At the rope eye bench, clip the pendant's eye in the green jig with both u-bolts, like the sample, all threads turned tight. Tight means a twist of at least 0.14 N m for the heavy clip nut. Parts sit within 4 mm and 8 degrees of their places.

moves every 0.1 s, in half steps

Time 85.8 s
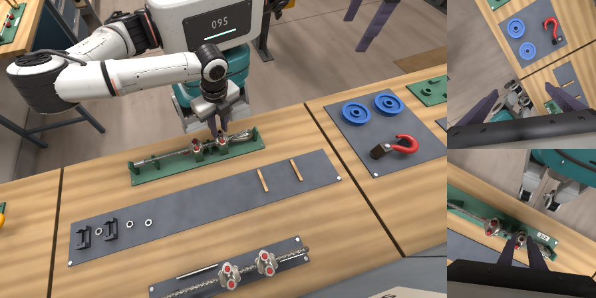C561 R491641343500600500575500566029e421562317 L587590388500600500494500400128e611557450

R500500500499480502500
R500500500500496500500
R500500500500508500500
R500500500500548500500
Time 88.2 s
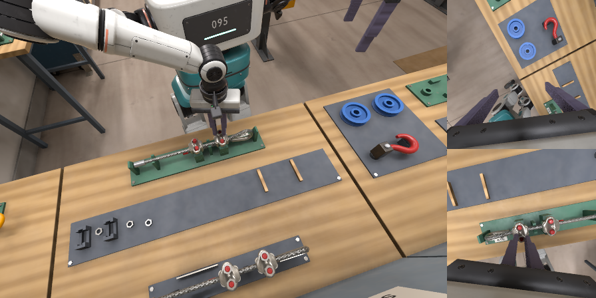C561 R491641343500600500400500506019e427535331 L587590388500600500494500400128e611556450

R500498500500522500500
hold
R500498500
hold
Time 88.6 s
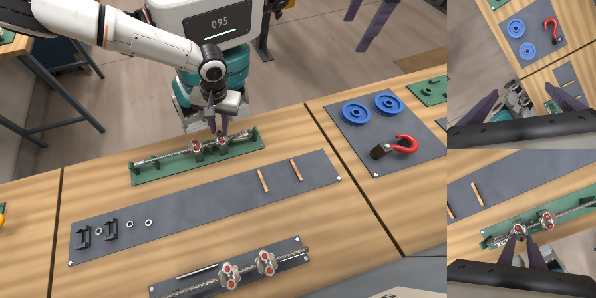C561 R491641343501600500403500524029e428535332 L587590388500600500494500400128e611557451

hold
hold
R500498500500452500500
R500498500500406500500
R498500499500392500500
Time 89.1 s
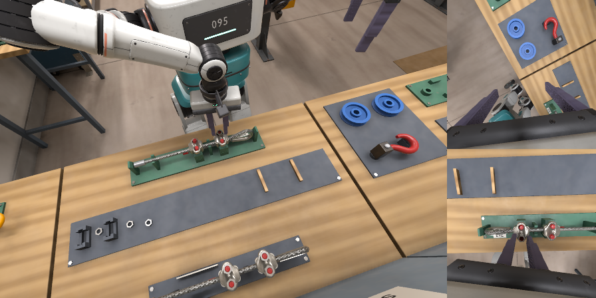C561 R491641343500600500401501489029e426538329 L587590388500600500494500400128e611557451

R498500499500392500500e490528481
R500500500500392500500
R500500500500392500500
R500500500500390500500
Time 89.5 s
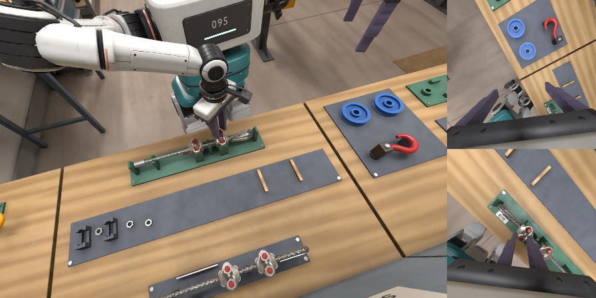C561 R491641343500600501442500419029e424545325 L587590388500600500494500400128e611557451

R500500500500390500500e496522489
R500500500500392500500
R500500500500392500500
R500500500500392500500e496522489
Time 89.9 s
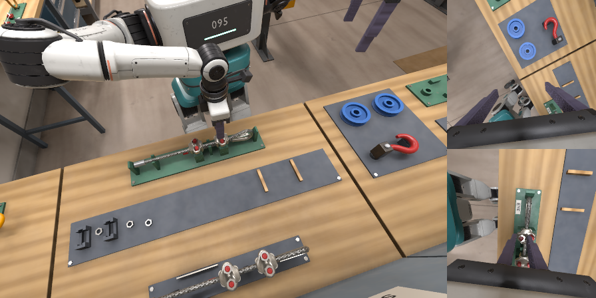C561 R491641343500600500531500405029e423551322 L587590388500600500494500400128e611557450

R500500500500390500500
R500500500500390500500
R500502500500392500500e499518492
R500502500500392500500
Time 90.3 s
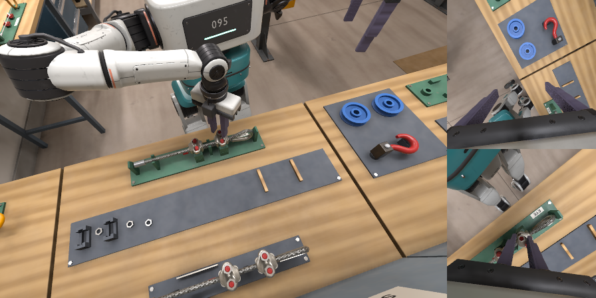C561 R491641343500600500592500460029e422555320 L587590388500600500494500400128e611557450

R500500500500390500500
R500504500500390500500e500518494
R500508500500392500500
R500508500499392502500
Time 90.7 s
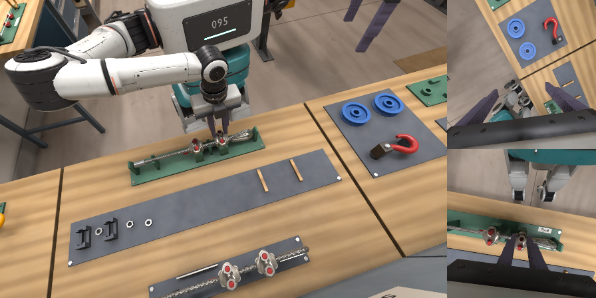C561 R491642343500600500591500541029e422560318 L587590388500600500494500400128e611557451

R500504500499398502484
R500500500500438500500e500502500
R500500500500480500500
hold
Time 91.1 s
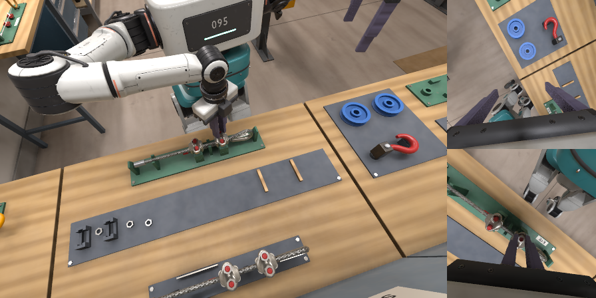C561 R491642343500600499569501573019e422561317 L587590388500600500494500400128e611557450

R500500500500500500500
hold
R500500500500508500500
R500500500500546500500
R500500500500588500500
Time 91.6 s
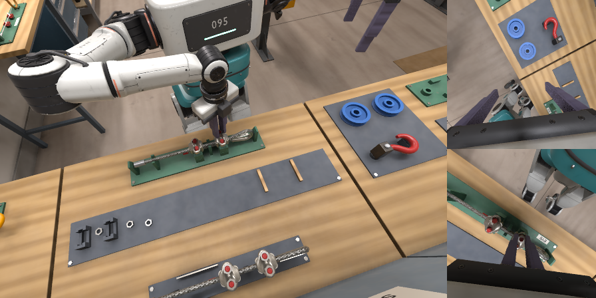C561 R491642343500600499579501561019e422561318 L587590388500600500494500400128e611557450

R500500500500606500500
R500500500500608500500e502480507
R500498500500608500500
R500498500500610500500
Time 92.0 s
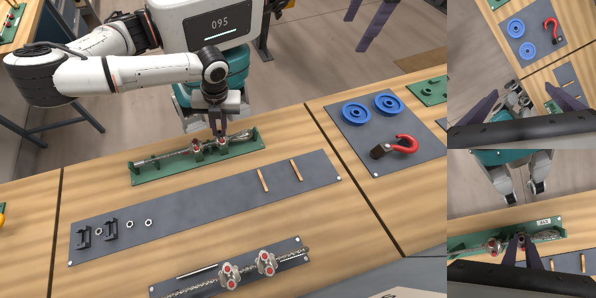C561 R491642343499600500599501484019e422558319 L587590388500600500494500400128e611557450

R500498500500610500500e501476508
R500498500499608502500
R500498500499608502500
R498498499500610500500
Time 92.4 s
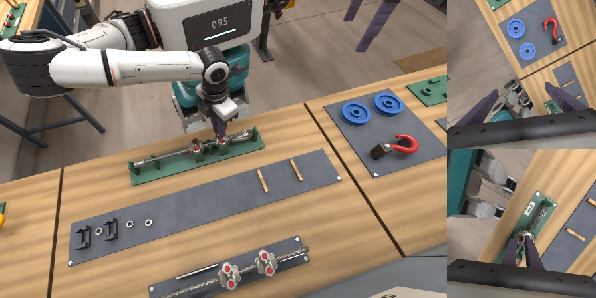C561 R491642343499600501554501416019e423554320 L588590388500600500494500400128e611557450

R498498499498610499500e501476511
R500498500497608500500
R500498500499608502500e507472514
R500498500500610500500
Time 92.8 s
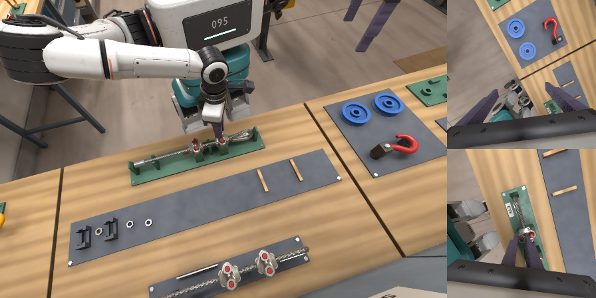C561 R491642343500600500484500401019e424548323 L587590388500600500494500400128e611557451

R500498500500610500500
R500498500499608502500e510470516
R501498498499608502500
R500498497499610502500
